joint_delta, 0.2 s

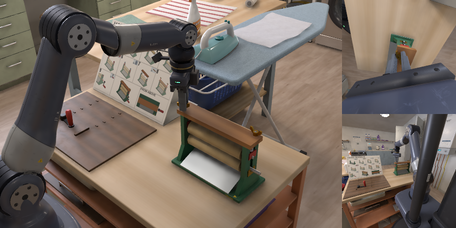R joints 4 38 65 0 77 -124, 583 -36 210, 1 0 -100, 87 50 1, 14. Torso joints 525. Base. Camera -169 -763 860, 58 60 -55, 70 -71 -4

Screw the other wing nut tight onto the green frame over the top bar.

R500502506501492500486 B500500500
